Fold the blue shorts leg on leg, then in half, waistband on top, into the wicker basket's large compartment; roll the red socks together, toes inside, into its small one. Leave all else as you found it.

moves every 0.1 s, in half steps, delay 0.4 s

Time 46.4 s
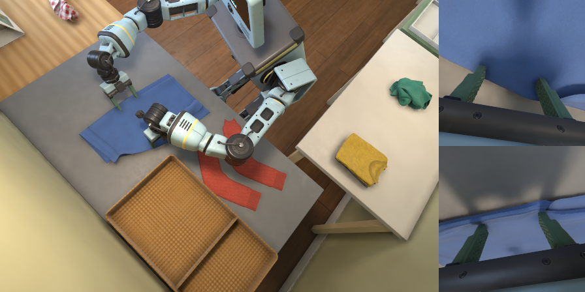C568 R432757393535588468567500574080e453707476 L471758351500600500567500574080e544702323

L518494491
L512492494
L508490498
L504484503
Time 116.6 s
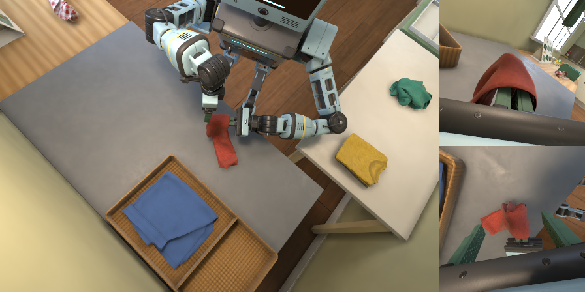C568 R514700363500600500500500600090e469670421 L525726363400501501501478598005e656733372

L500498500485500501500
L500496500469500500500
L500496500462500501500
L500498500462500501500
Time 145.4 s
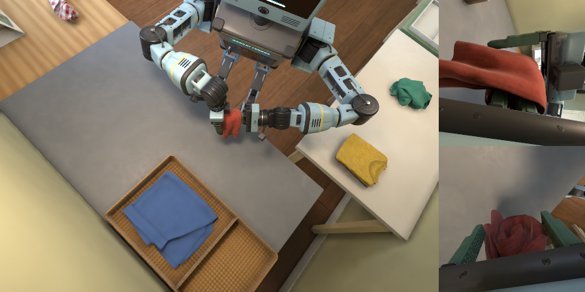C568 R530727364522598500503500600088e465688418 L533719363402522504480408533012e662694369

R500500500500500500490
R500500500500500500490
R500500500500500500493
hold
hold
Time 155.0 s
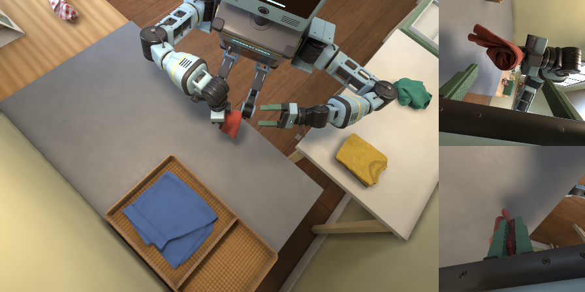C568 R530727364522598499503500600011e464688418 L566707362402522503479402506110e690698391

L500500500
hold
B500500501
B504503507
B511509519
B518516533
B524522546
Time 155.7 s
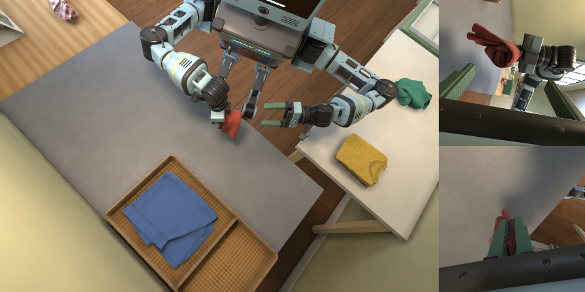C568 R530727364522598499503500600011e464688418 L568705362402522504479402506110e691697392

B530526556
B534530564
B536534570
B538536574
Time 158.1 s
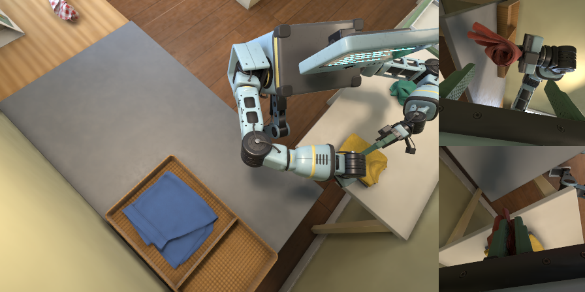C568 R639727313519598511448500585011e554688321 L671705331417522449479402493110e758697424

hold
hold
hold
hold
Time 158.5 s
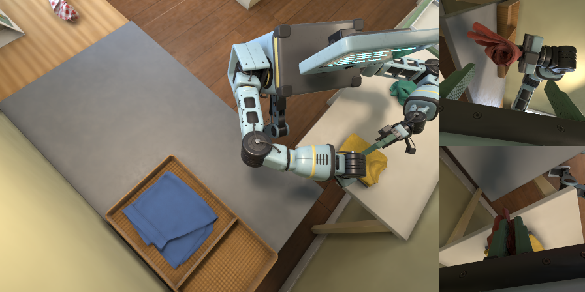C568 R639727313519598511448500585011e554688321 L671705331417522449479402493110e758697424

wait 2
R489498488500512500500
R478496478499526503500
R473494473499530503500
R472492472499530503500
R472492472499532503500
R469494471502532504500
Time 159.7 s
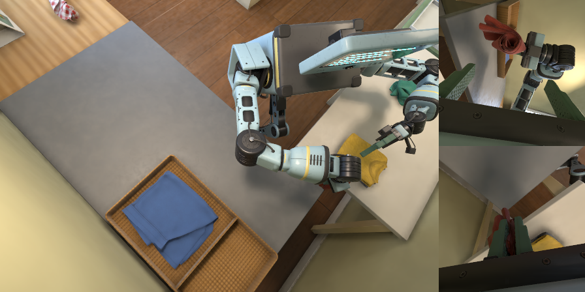C568 R631725305519598505476500597011e547686322 L671705331417522449479402493110e758697424

R468494467502536504500
R468494467502538504500
R469494469504538503500
R468496467504538503500
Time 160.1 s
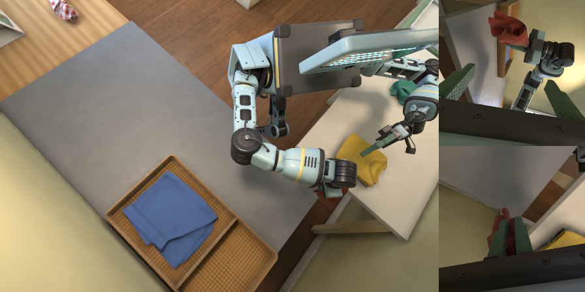C568 R625724298517599502501498600011e543684322 L671705331417522449479402493110e758697424

R468496467505536502500
R468496467505536502500
R468498467504538500500e488492504
R467498465504538500500
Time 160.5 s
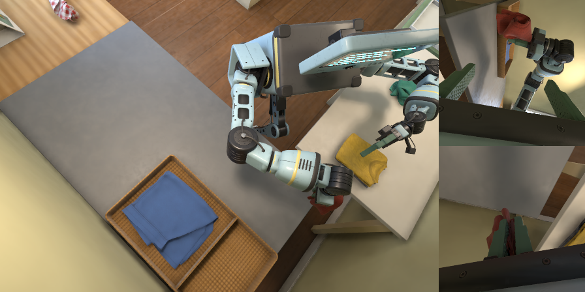C568 R618723291515599500529496596010e540683323 L671705331417522449479402493110e758697424

R467496465506538499500
R467498465506538499500
R465500466506538499500
R466500468506538499500
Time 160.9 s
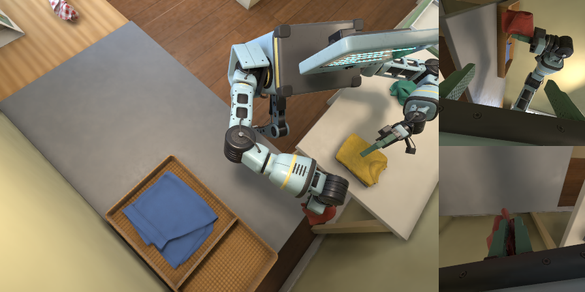C568 R610722284514599499555493583010e538682323 L671705331417522449479402493110e758698424

R468500467505538497500
R467500465505538497500
R465502466506538495500
R467502465506538495500
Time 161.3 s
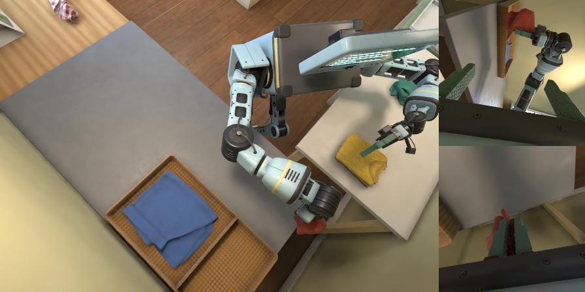C568 R603722276514599500576489564010e536683324 L671705331417522449479402493110e758698424

R467502465506538495500
R468504467504536494500
R468504467504536494500
R468504467504536491500
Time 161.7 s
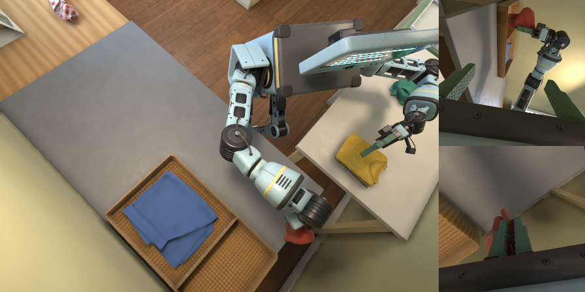C568 R596722268517598500591484539010e535684324 L671705331417522449479402493110e758698424

R468504467503536492500
R466504468503536492500
R469504469503536492500
R470506468502534490495
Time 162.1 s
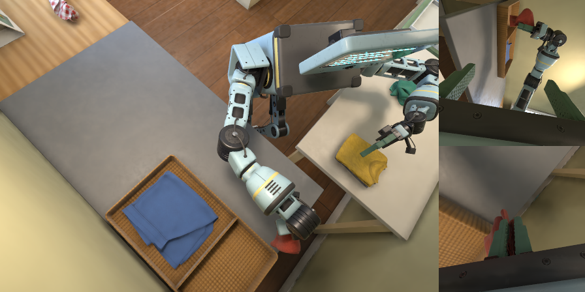C568 R589723261522598499597478512010e533685324 L671705331417522449479402493110e758698424

R470506468500534491500
R469504469500534491500
R469504471499534489500
R471506470499532489500
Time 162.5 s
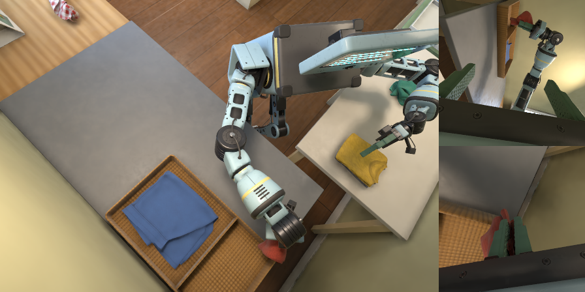C568 R582724254527596494595472485009e532687324 L671705331417522449479402493110e758698424

R472506472497530490500
R472506472497530490500
R473504473497530490500
R476504474496528493500
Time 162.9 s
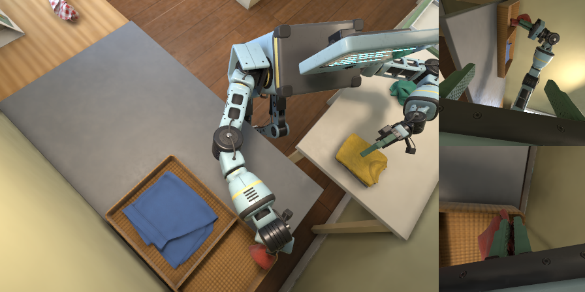C568 R575725247532594487586465462009e529688324 L671705331417522449479402493110e758698424

R486504485497518495500
R494502496
hold
hold
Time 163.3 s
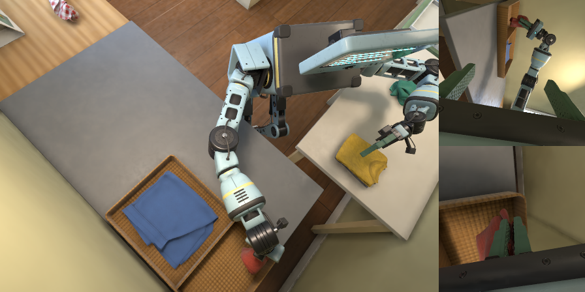C568 R570726241535591478573459445008e526690325 L671705331417522449479402493110e758698424

hold
hold
hold
hold
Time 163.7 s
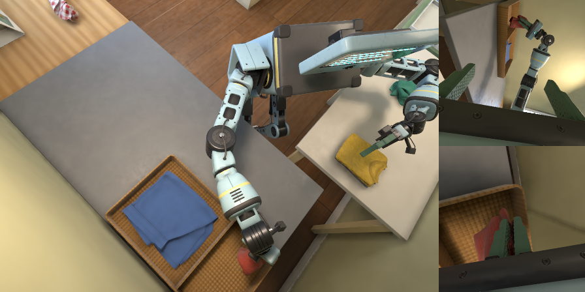C568 R568727240535590475569457442008e525690325 L671705331417522449479402493110e758698424

hold
hold
hold
hold
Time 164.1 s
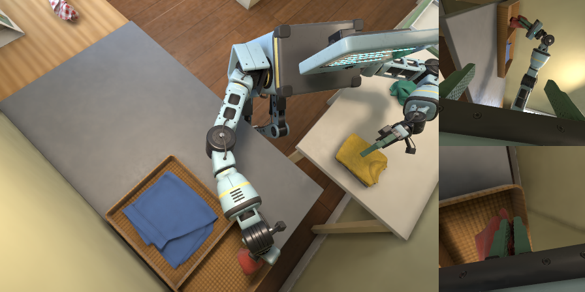C568 R568727240535590475569457442008e525690325 L671705331417522449479402493110e758698424

R504514496
R507526492501502502500
R507532492
R504528494501502502500
R503526496e506504495
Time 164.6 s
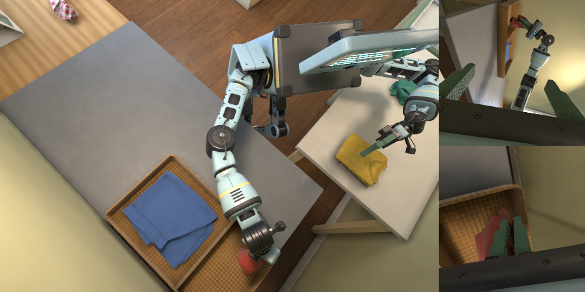C568 R569728239535590475569457442008e525691325 L671705331417522449479402493110e758698424

R504524498500504500500
R500522500501504502500
R498522501503502501500
R498520501503502501500
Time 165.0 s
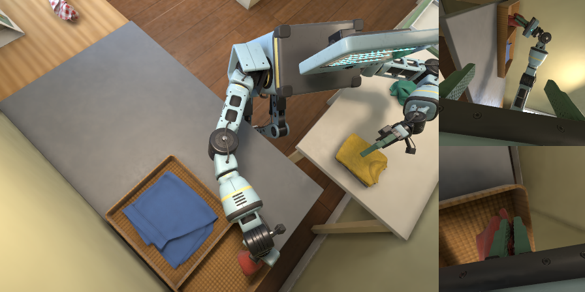C568 R570734238533591476569459441008e528693324 L671705331417522449479402493110e758697424

R496518504
R491514509504502503500
R484512513506502504500
R480510514506500504500
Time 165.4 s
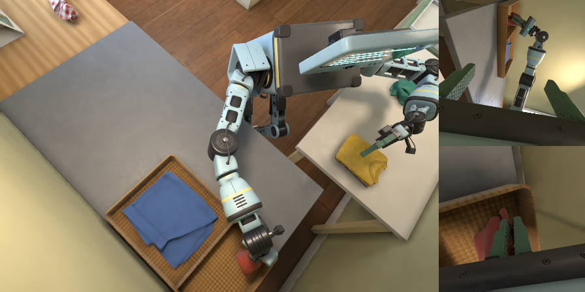C568 R570739238532592476569460439008e527694324 L671705331417522449479402493110e758697424

R480510517506500504500
R481510516506500504500
R483510515507500505500
R486512512505500506500
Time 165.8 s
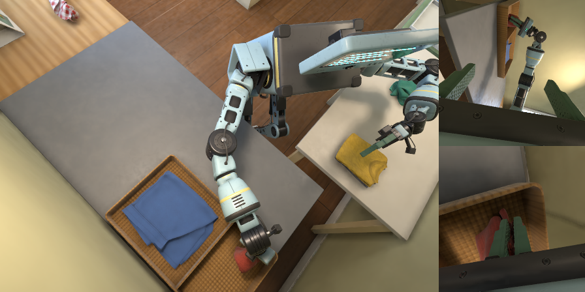C568 R567742241530593479569464437008e525695325 L671705331417522449479402493110e758697424

R488512511505500506500
R488512511505500506500
R486512512505500506500
R487514513507502505500
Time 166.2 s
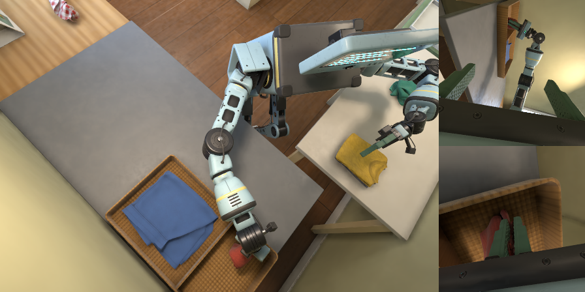C568 R563744244526595483571469436008e523695325 L671705331417522449479402493110e758697424

R487514513507502505500
R486514512508500507500
R486514512508500507500
R486514512507500505500
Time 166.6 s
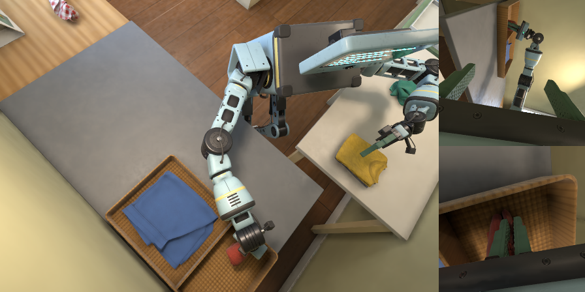C568 R560747246522597487572475435008e522696326 L671705331417522449479402493110e758697424

R486514512507500505500
R488514511510500506500
R489512510510500506500
R491510509508500507500
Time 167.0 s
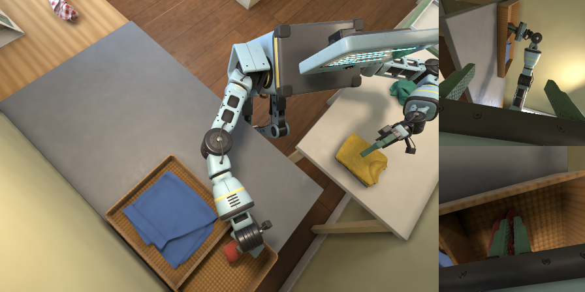C568 R557750249518598493573482434008e522697326 L671705331417522449479402493110e758697424

R491510509508500507500
R491508509507500505500
R490508507507500505500
hold
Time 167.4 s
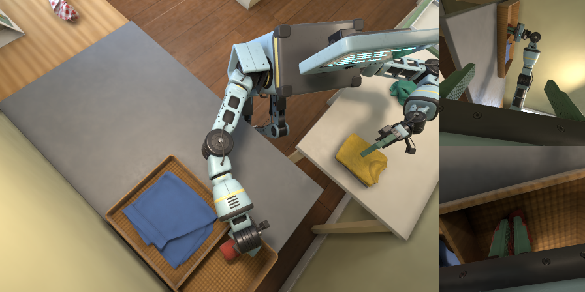C568 R554753251513599499574489433008e523697325 L671705331417522449479402493110e758697424

hold
hold
hold
hold
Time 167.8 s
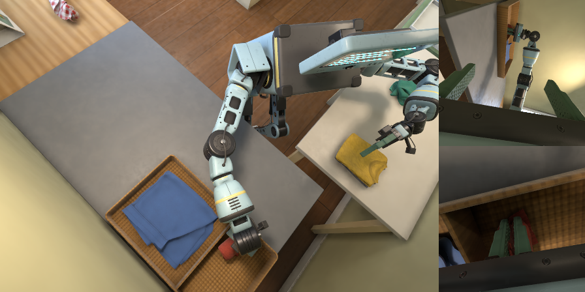C568 R553754252510599503574494433008e525698325 L671705331417522449479402493110e758697424

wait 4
R498502501501500502510
R498502501501500502522
R500500500501500502500
R500498500501500502513
R500498500503500501500
R500500500503500501512
R502500499501500502500
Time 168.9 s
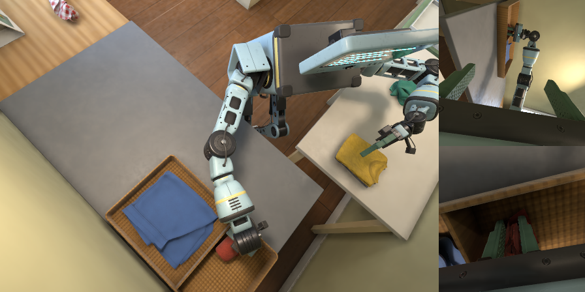C568 R553754252509600503574495433030e525698324 L671705331417522449479402493110e758697424

R500500500501500502512
R500498500501500502500
R502500499501500502510
R504500496501500502500
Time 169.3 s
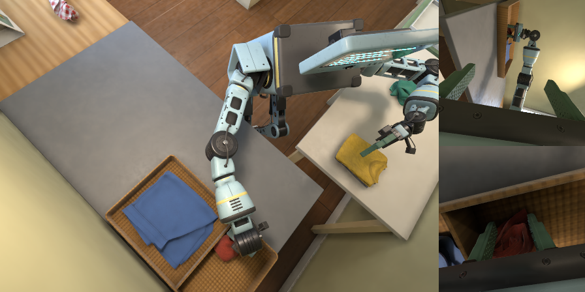C568 R553754252508600505574497433054e527698324 L671705331417522449479402493110e758697424

R506500495503500501508
R506498495503500501500
R507498496501500502500
R504500498
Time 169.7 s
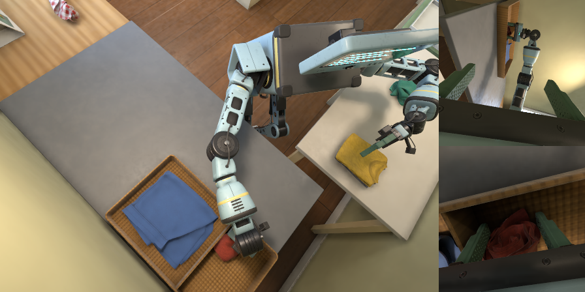C568 R553754252507600505574498433076e529697323 L671705331417522449479402493110e758697424

hold
hold
hold
hold
